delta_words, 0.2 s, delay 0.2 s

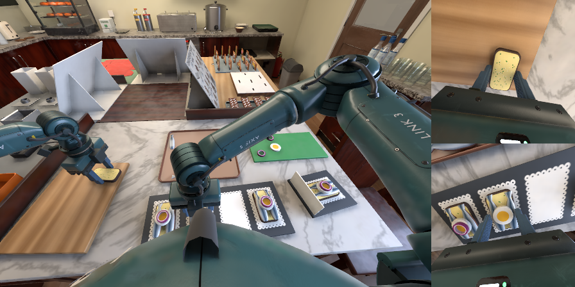R -46 427 165, 0 100 -1, 100 0 8, 51. L -380 438 294, 1 100 1, 7 -1 100, 49. Base. Camera 468, 0 71 71, 100 0 0

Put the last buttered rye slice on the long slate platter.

R right 14 up 29 away 15 tipaway 0 close 5 L right 20 up 40 near 5 cw 4 close 2 B500500500
